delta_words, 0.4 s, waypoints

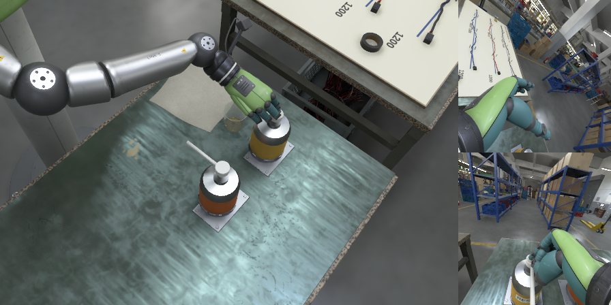R 177 802 570, 59 81 3, 51 -34 -79, 0, tips 21 44 80, 18 47 124, 6 44 75, -10 40 66, -22 39 60. L 123 490 851, 60 22 -77, -76 -14 -63, 96, tips 15 12 123, 21 -106 124, 4 -106 125, -13 -107 122, -28 -104 102. Camera 985, 7 87 49, 100 -8 0

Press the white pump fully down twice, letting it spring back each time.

R down 1 tipleft 1t500500500i500502501m500500500r500500500l501500500 L right 2 down 1 near 1 tipaway 0
